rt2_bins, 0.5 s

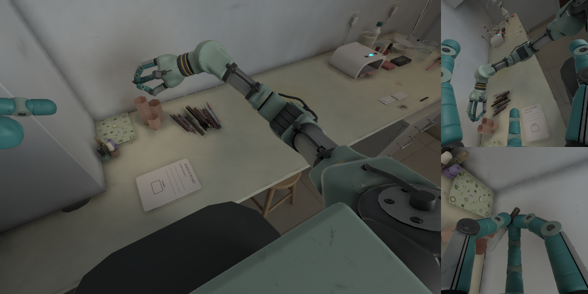R 687 -68 223, 50 78 -36, 79 -26 55, 3, tips 0 -14 146, 6 3 146, -6 3 147. L 301 44 493, 1 -96 -27, -100 -1 -2, 142, tips 0 82 147, 71 -41 147, -71 -41 147. Head -28 51. Camera 94 -35 572, 55 -29 -78, -46 -89 0

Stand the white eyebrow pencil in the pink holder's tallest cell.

0 153 133 134 184 160 96 255 128 128 128 128 128 128 128 128 128 128 128 128 128 128 128 0 128 128 128 128 128 128 128 128 128 128 128
